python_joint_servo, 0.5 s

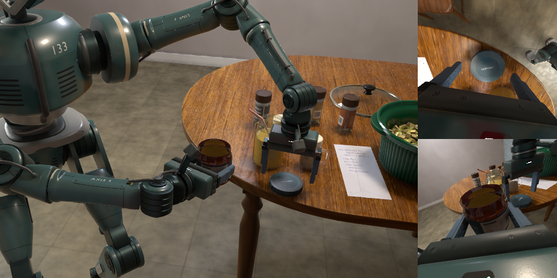R joints 66 -19 -71 38 -46 63 -87, 413 305 103, -44 88 -18, 90 44 0, 80. L joints -47 125 16 80 123 -61 133, 465 494 43, 0 0 -100, -74 -67 0, 110. Torso joints 273. Camera 1099 -129 674, -72 44 -53, 51 86 3
right.servo_j([1.143, -0.332, -1.231, 0.662, -0.803, 1.093, -1.524])
right.gripper.move(0.080)
left.servo_j([-0.828, 2.176, 0.277, 1.396, 2.147, -1.069, 2.313])
left.gripper.move(0.110)
torso.move(0.273)

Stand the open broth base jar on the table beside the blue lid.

right.servo_j([1.143, -0.331, -1.231, 0.664, -0.803, 1.092, -1.523])
right.gripper.move(0.071)
left.servo_j([-0.574, 2.190, 0.276, 1.427, 2.155, -1.301, 2.263])
